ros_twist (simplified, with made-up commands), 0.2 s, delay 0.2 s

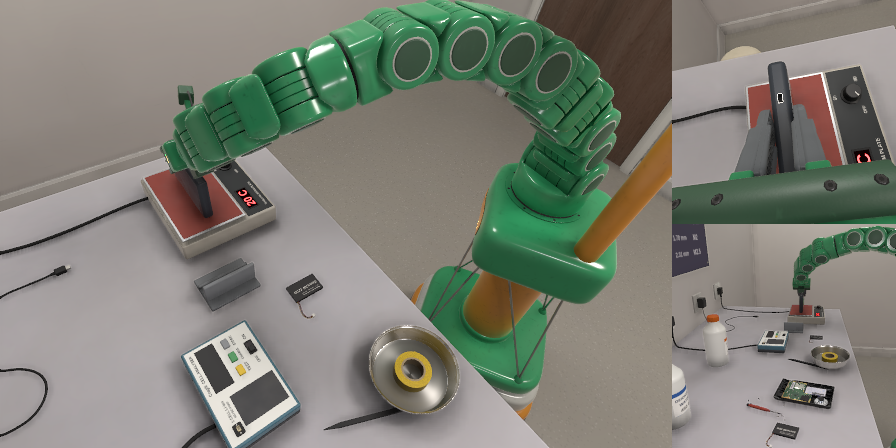R 759 417 151, 61 -36 -70, -51 -86 0, 20. Camera 279 916 707, 20 -64 -74, -92 -39 8

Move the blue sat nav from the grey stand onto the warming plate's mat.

twist: {linear: {x: -0.002, y: 0.000, z: 0.015}, angular: {x: 0.00, y: 0.00, z: 0.00}}
gripper: {position: 0.010}
